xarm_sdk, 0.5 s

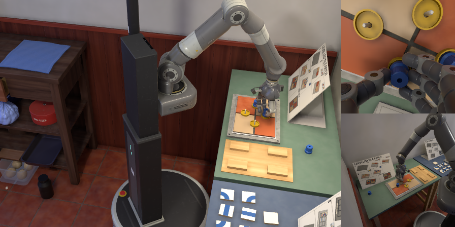R 535 -141 63, 1 1 -100, 25 97 1, 24, tips 0 -23 175, 30 15 176, 0 25 179, -30 13 176. Base. Camera -595 -1476 1390, 31 71 -63, 92 -40 1
arm.set_servo_cartesian([534.5, -140.9, 62.5, 179.5, 0.4, 165.7])
arm.set_gripper_position(137)
arm.move_thumb(0.0, -22.5, 175.2)
arm.move_index(30.3, 14.7, 176.0)
arm.move_middle(0.0, 25.2, 178.7)
arm.move_ring(-30.3, 12.9, 176.0)
base.move(0.0, 0.0, 0.0)

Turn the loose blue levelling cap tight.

arm.set_servo_cartesian([535.3, -139.3, 62.2, 179.4, 0.1, 106.4])
arm.set_gripper_position(54)
arm.move_thumb(0.0, -12.3, 171.8)
arm.move_index(30.3, 15.9, 176.1)
arm.move_middle(0.0, 13.8, 175.7)
arm.move_ring(-30.3, 14.7, 175.9)
base.move(0.1, 0.0, 0.0)
